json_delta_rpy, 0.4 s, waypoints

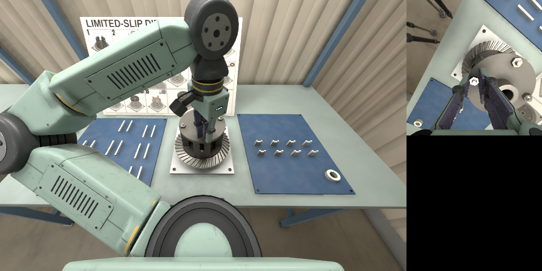R 487 -8 161, 0 0 -100, 83 56 0, 18. Base. Head 0 50. Camera 233 0 458, 64 0 -77, 0 -100 0

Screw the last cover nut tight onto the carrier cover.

{"arm": {"position": {"x": 0.1, "y": 0.0, "z": 0.0}, "rotation": {"roll": -0.2, "pitch": 0.1, "yaw": -1.4}, "grip": 0.23}}
